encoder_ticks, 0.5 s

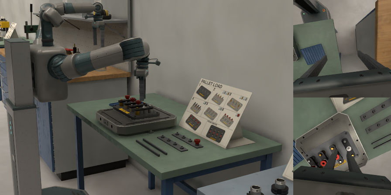R joints 124 58 -120 124 -76 80 98, 483 -313 174, 0 0 -100, -61 -79 0, 38. L joints -22 132 29 89 128 -91 18, 540 469 394, 0 0 -100, 0 100 0, 128. Torso joints 624. Base. Camera -513 -2217 703, 46 86 -24, 88 -47 0
3455,2709,682,3461,1183,2957,3159,38,1798,3551,2379,3055,3510,1010,2251,128,624,0,0,2048

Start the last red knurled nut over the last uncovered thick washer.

3454,2818,663,3352,1148,3008,2678,41,1797,3551,2379,3055,3509,1011,2252,128,625,0,0,2048
